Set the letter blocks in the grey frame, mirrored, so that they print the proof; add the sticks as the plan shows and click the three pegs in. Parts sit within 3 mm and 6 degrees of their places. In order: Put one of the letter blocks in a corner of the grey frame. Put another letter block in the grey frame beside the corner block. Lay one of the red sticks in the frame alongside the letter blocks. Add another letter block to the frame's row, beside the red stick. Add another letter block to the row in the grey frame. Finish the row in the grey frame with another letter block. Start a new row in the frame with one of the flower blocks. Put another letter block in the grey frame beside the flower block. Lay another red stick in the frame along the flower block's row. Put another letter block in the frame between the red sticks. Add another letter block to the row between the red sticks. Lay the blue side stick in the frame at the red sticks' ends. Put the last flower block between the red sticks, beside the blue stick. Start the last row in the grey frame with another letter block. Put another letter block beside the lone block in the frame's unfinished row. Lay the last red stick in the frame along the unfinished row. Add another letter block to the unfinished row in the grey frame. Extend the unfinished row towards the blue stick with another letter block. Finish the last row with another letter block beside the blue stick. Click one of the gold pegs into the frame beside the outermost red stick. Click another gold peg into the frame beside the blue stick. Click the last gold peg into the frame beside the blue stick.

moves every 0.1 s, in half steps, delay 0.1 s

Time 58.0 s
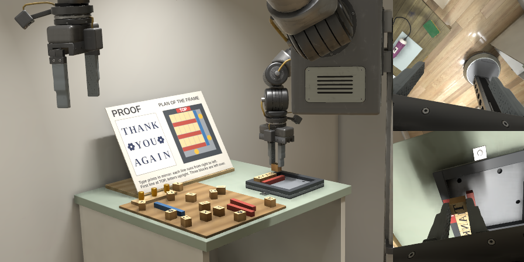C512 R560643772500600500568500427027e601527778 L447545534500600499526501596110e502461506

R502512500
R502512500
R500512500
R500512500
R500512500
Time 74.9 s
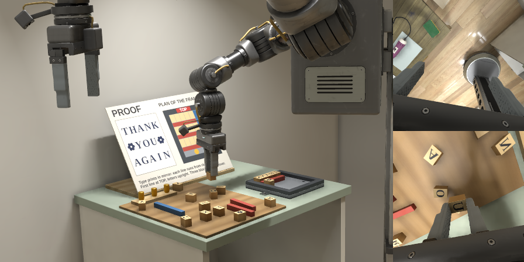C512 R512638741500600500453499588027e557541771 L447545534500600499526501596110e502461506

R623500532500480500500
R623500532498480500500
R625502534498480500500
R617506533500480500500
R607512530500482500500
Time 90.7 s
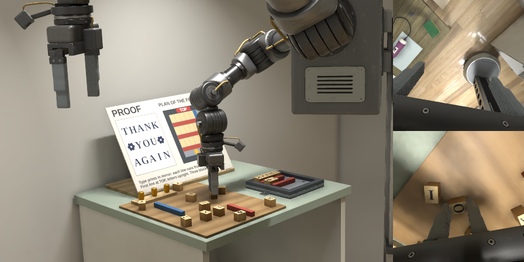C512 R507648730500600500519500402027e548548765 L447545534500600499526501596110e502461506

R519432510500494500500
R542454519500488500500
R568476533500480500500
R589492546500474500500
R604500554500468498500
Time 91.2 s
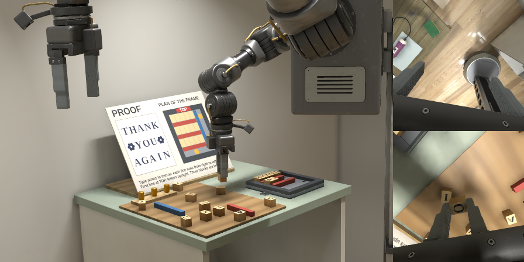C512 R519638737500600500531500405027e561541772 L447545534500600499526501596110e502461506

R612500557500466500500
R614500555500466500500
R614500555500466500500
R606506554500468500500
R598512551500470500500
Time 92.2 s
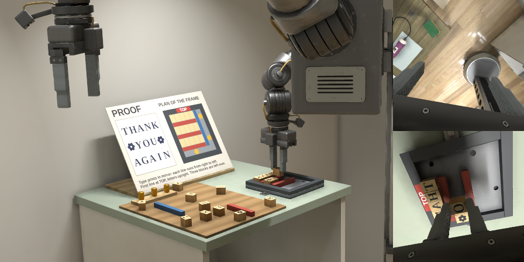C512 R560642757500600500568500426027e601529778 L447545534500600499526501596110e502461506

hold
hold
R500502500
R500504500
R500508500
R500510500
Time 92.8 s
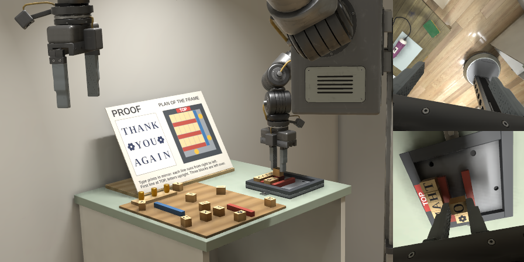C512 R560643757500600500568500426027e600530778 L447545534500600499526501596110e502461506

R500512500
R500512500
R500512500
R500512500
R500512500
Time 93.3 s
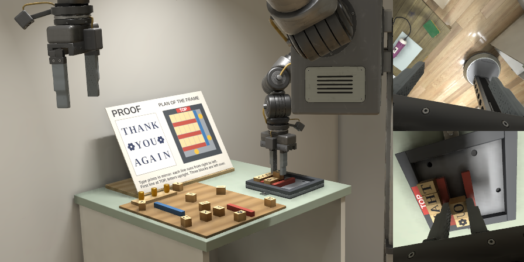C512 R560646757500600500568500426027e599532778 L447545534500600499526501596110e502461506

R500512500
R500512500
R500510500
R500508500
R498506500
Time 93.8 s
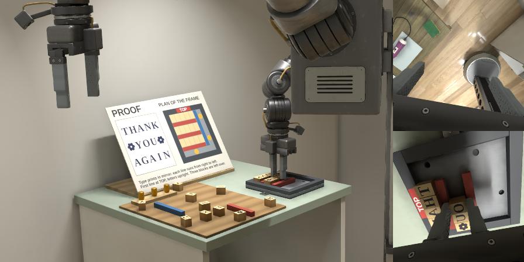C512 R560649757500600500568500426027e597533778 L447545534500600499526501596110e502461506

hold
R496500499
hold
hold
hold
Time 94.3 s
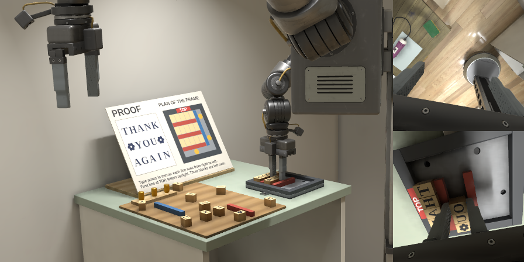C512 R559649757500600500568500426027e597533778 L447545534500600499526501596110e502461506

R500500500500498500510
R500500500500498500504
hold
hold
hold
hold
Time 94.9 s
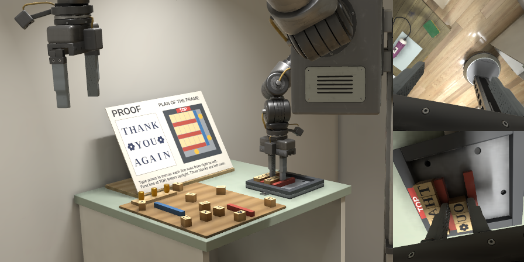C512 R559649757500600500568500427031e597533778 L447545534500600499526501596110e502461506

R500496500
R500478500
R494460497500502500500
R477450489500506500500
R454452478500510500507e469492502
R426470466500514500500
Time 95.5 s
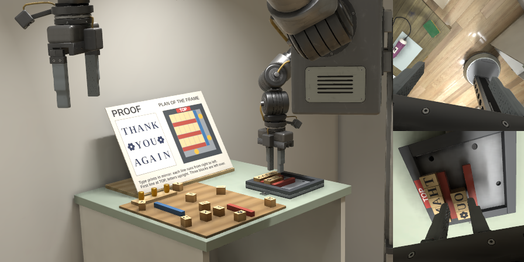C512 R555640755499600500566500425031e597530778 L448545534500600499526501596110e502461506

R402490459500518498500
R387502453500520498500
R381502451500522500500
R378500448500524500500
R378498446500524500500
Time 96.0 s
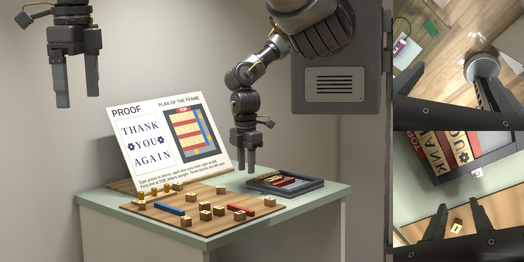C512 R528639744500600500551500414038e570538775 L447545534500600499526501596110e502461506

R378498446500522500500
R378498446500522500500
R380500448500524500500
R380500448500524500500e391512438
R380500448502522500500e396506432
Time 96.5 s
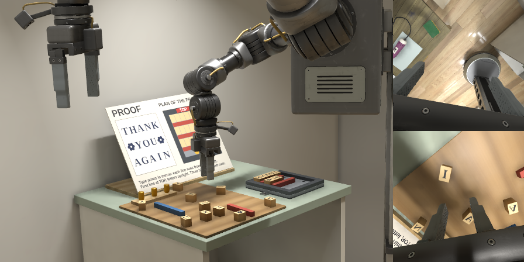C512 R497639730501600499532499405038e541543763 L447545534500600499526501596110e502461506

R380500448502522502500e397508422
R380498448502522502500e404506415
R380500448500524502500
R385504451500522500500
R397510457500520500500
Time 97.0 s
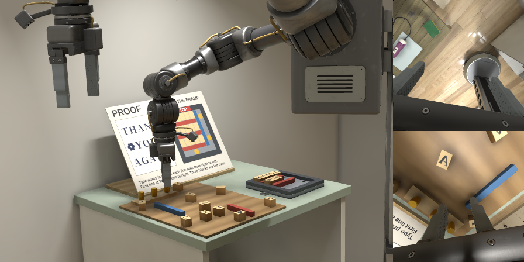C512 R467639717501600500513499401038e517545740 L447545534500600499526501596110e502461506

R418516465502514502500
R441520476502510502500
R469514490502506502500
hold
hold
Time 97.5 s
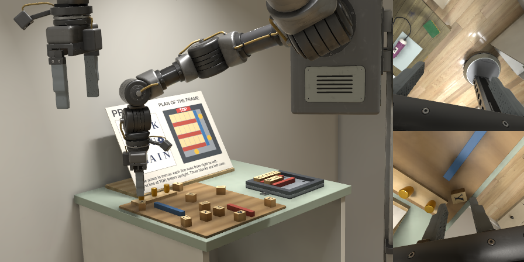C512 R454642711500600500504500400038e507547723 L447545534500600499526501596110e502461506

hold
R500500500
hold
R500502498
R501512496500498500500
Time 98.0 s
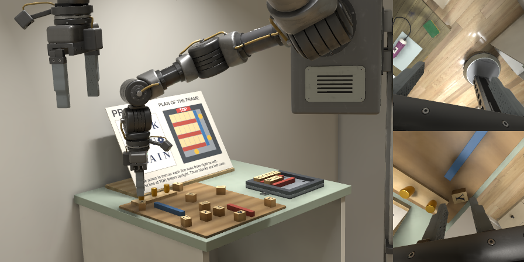C512 R454642711500600500504500400038e507547724 L447545534500600499526501596110e502461506

R501524494
R501528496500498500500
R502526500
R500520500
R500518500
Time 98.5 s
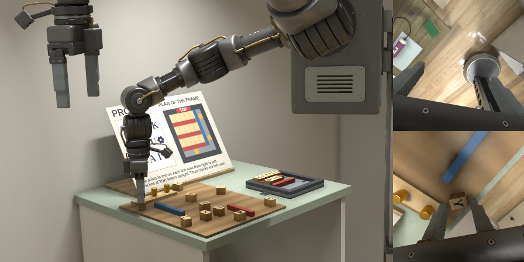C512 R454648710500600500506500400038e507550720 L447545534500600499526501596110e502461506

R500512500
R502508500
hold
hold
R500500500500500500462
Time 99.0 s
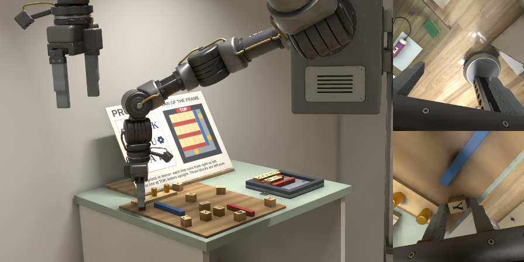C512 R454650710500600500506500400038e507552719 L447545534500600499526501596110e502461506

hold
hold
hold
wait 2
R500466500
R504436502500502500500
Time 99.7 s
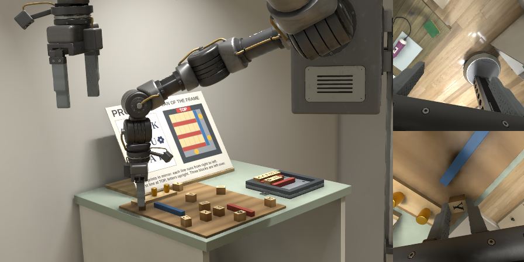C512 R454650710500600500506500400027e507551720 L447545534500600499526501596110e502461506

R521432511500512500500
R544452520498526500500
R569474531498544500500
R588490539498556500500e565500593
R603500545498564500500e573498594
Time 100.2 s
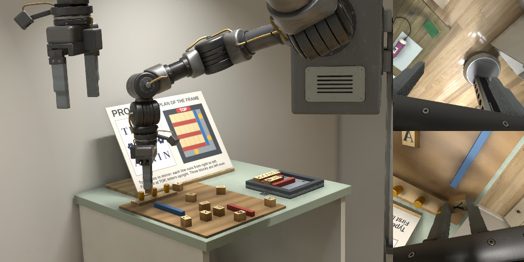C512 R464638715499600501484500401027e517546740 L447545534500600499526501596110e502461506

R610500550498570500500e581488593
R614502551498572498500e588492586
R615500549498572498500e593498576
R617502549498572498500e600502571
R616500551498574500500
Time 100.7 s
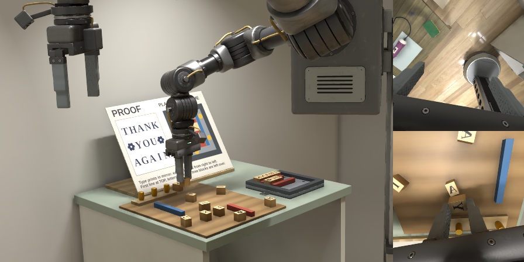C512 R491638728500600501430500429027e540545761 L447545534500600499526501596110e502461506

R614502551498574500500
R614500553498574500500
R614500551498572500500
R612500551500572500500
R612500551500572500500
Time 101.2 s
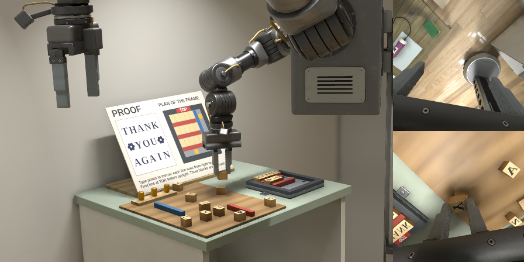C512 R520638741499600500401499485027e568542774 L447545534500600499526501596110e502461506

R612500551498572500500
R612500551498572500500
R612500551498572500500
R607504548500568500500
R597510545500562500500
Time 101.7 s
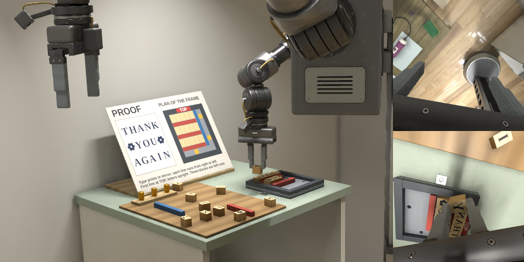C512 R548638754500600500411500546027e596533778 L447545534500600499526501596110e502461506

R580518536500550500500
R559520528500536500500
R532514514500520500500
R511506505
hold
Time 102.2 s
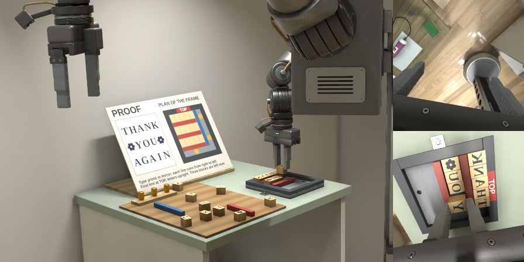C512 R564642761500600500432500573027e605528778 L447545534500600499526501596110e502461506

hold
hold
hold
R500504498
R500508498
R500512498
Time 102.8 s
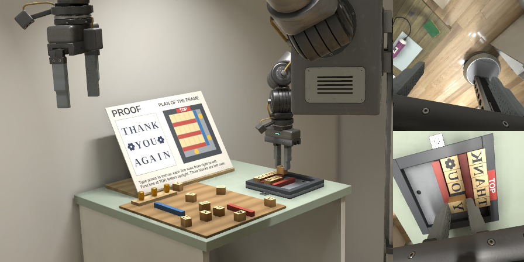C512 R564642761500600500432500573027e604529778 L447545534500600499526501596110e502461506

R500512500
R500512500
R500512500
R500512500
R500512500
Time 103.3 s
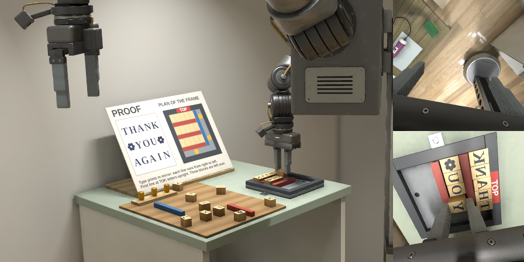C512 R564645761500600500432500573027e603531778 L447545534500600499526501596110e502461506

R500512500
R500512500
R500512500
R500510500
R500508500
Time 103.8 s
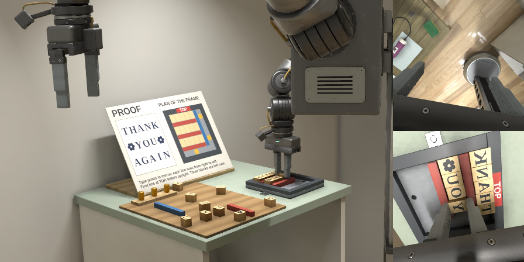C512 R563649761500600500432500573027e602532778 L447545534500600499526501596110e502461506

R498504500500502500500
R496500499
R494500499
hold
hold
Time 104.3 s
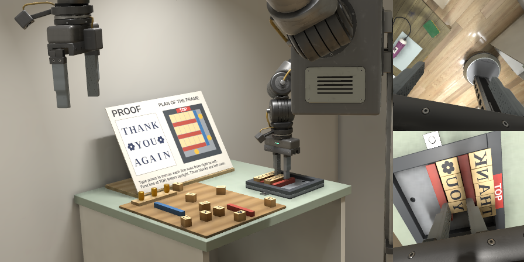C512 R563649761500600500432500574027e601533778 L447545534500600499526501596110e502461506

hold
R500500500500500500510
R500500500500500500504
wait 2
R502496500
R502480500
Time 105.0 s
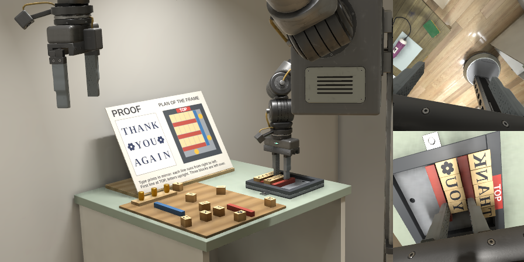C512 R563649761500600500432500574031e601533778 L447545534500600499526501596110e502461506

R498462498500498500500
R481450490500490500500
R461450477500482500493
R438466462500470500500
R420486449500460500500
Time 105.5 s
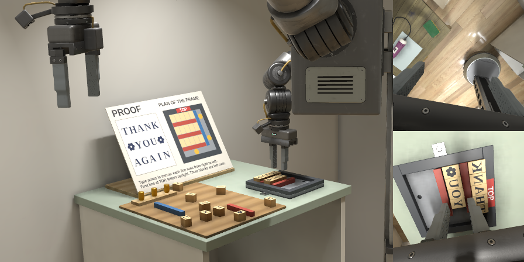C512 R558639758499600500426499567024e600531778 L447545534500600499526501596110e502461506

R407500442500454498500
R399502439500450498500e392548492
R397500436500450500500
R395498436500448500500
R399500437500450500500
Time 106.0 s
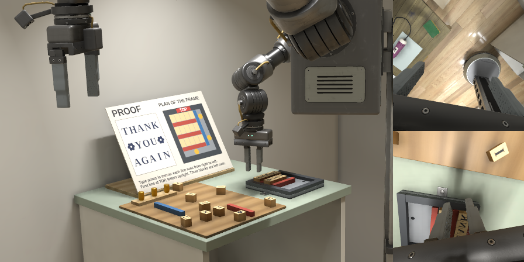C512 R534639743500600500405500532024e575543775 L447545534500600499526501596110e502461506

R397500436500450500500
R398502434502450500500e383522457
R398500434502450500500e379502452
R397500436500450500500e384496447
R397498436500448500500e393496442
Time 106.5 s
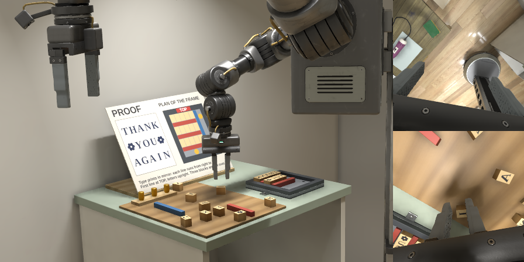C512 R508639727500600500401500488024e545546764 L447545534500600499526501596110e502461506

R399500437500448500500e395488436
R399498439502450500500e398484428
R404504443502454500500e412488428
R412508446500456502500
R429516457500464502500
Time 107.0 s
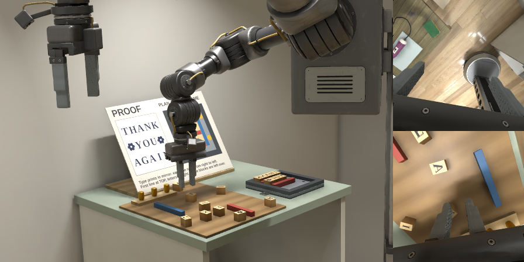C512 R483639711501600500415501447024e522544746 L447545534500600499526501596110e502461506

R446518467500474502500
R474514483500486500500
R491506495
hold
hold
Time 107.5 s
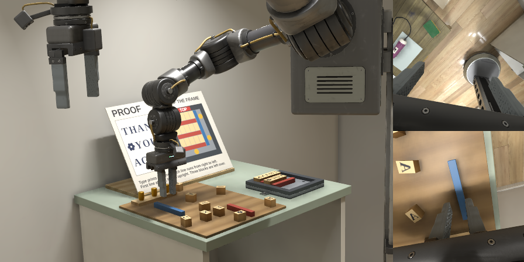C512 R474642705500600500425500434024e516546739 L447545534500600499526501596110e502461506

hold
hold
R497514494500502500500
R495530489
R497540492500502500500
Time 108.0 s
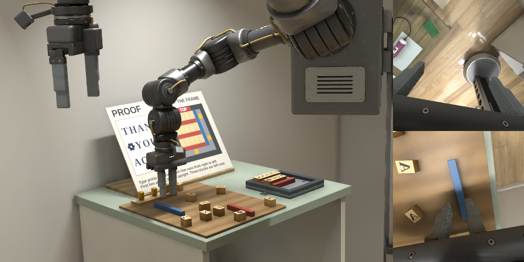C512 R474644705500600500424500435024e516547737 L447545534500600499526501596110e502461506

R498540498
R500532500
R500522500
R500512502
R500506502
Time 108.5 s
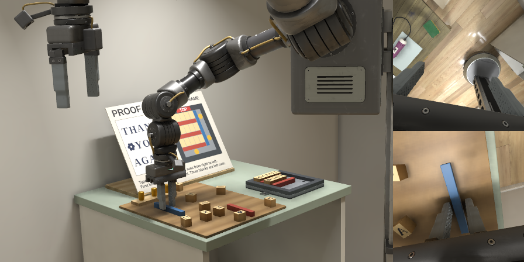C512 R473652704500600500424500435024e516552735 L447545534500600499526501596110e502461506

hold
hold
R500500500500500500476
hold
hold
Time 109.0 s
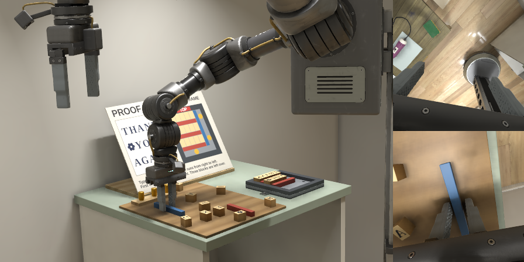C512 R473653704500600500424500435013e516552735 L447545534500600499526501596110e502461506

hold
hold
hold
R502470500
R504440501
R519434512
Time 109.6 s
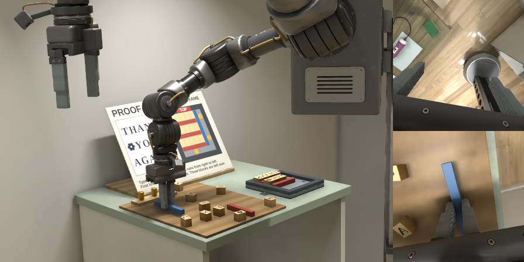C512 R473647704500600500424500435013e516549737 L447545534500600499526501596110e502461506

R543452526
R569474543
R588490556
R602500566500498500500
R610500569e589486578
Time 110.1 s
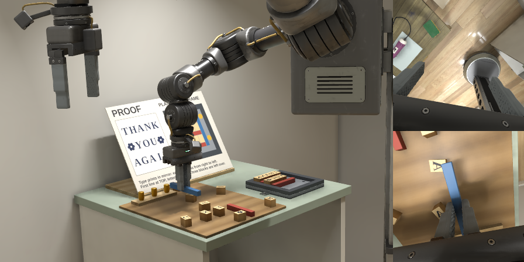C512 R490640715500600500424500435013e530545754 L447545534500600499526501596110e502461506

R612500571
R612500571
R616500571
R614500571500498500500
R612500573
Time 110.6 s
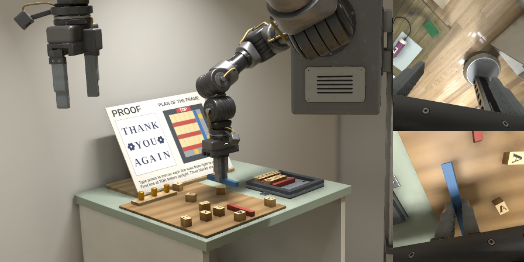C512 R519641733499600500425500434013e557541771 L447545534500600499526501596110e502461506

R612500571500498498500
R614500571500498498500
R612500571
R612500573
R612500571500498500500
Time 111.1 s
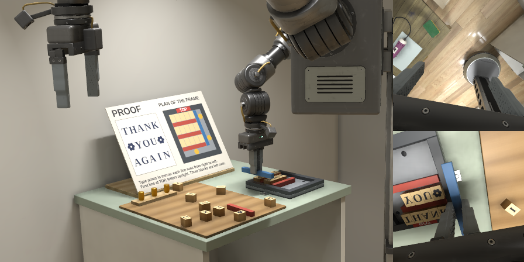C512 R547641752500600500426500433013e588533778 L447545534500600499526501596110e502461506

R606504568
R599510563
R578518550
R558520538
R532514520
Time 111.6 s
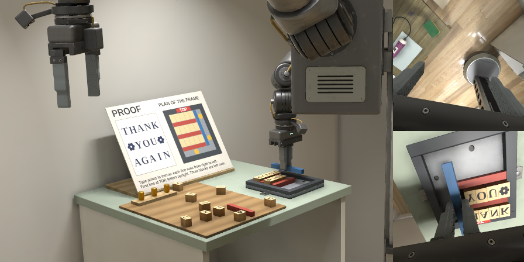C512 R569644766500600500426500432013e607526777 L447545534500600499526501596110e502461506

hold
hold
hold
R500502500
R502504500
R502508500
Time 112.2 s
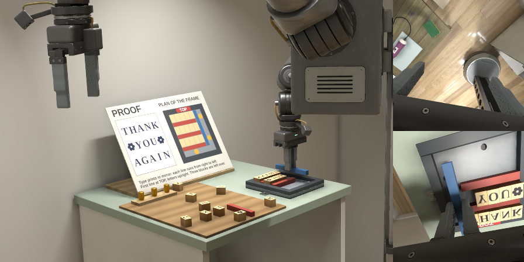C512 R571645767500600500426500432013e608526777 L447545534500600499526501596110e502461506

R500510500
R500512500
R500512498
R500512498
R500512500
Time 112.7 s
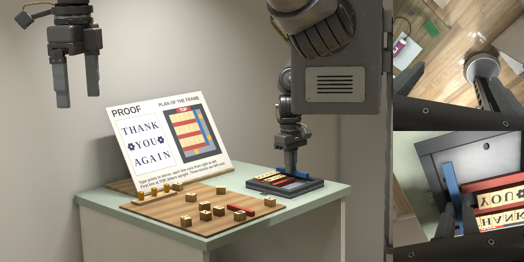C512 R571648767500600500426500432013e606527778 L447545534500600499526501596110e502461506

R500512502
R500512500
R500512500
R500510500
R500508500
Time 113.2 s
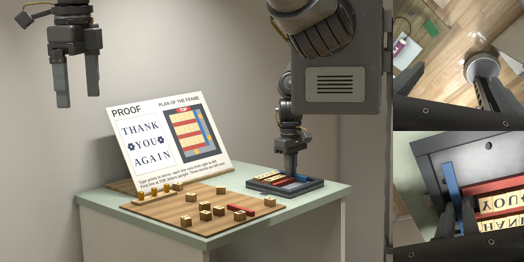C512 R571651767500600500426500432013e604529778 L447545534500600499526501596110e502461506

R500506500
hold
R500500500
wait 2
R500500500500500500510
R500500500500500500504
hold
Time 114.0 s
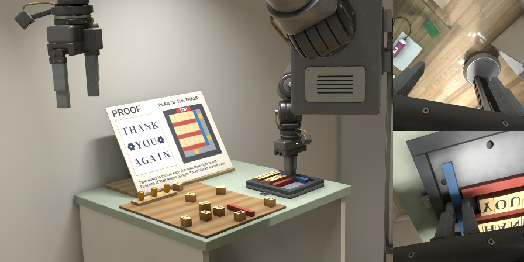C512 R571652767500600500426500432013e604530778 L447545534500600499526501596110e502461506

hold
R500494500
R500478500
R497460496
R489450478
